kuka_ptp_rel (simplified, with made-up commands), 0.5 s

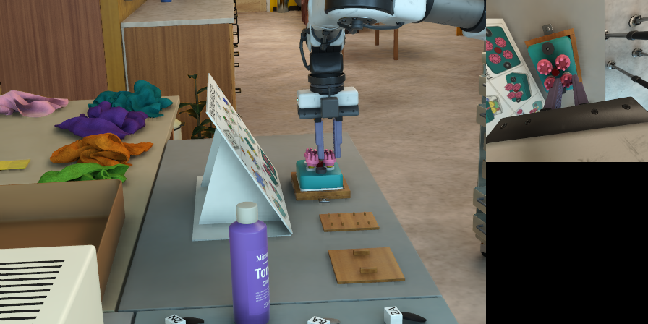R joints -16 104 102 126 84 72 -4, 508 -270 79, -2 1 -100, -97 23 2, 20. Torso joints 576. Base. Camera 1008 1079 497, -23 -93 -29, -97 25 -4

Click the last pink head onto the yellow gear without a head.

PTP_REL {A1 0.44, A2 -0.90, A3 1.40, A4 -1.06, A5 1.15, A6 -0.57, A7 0.51}
GRIP(11.5)
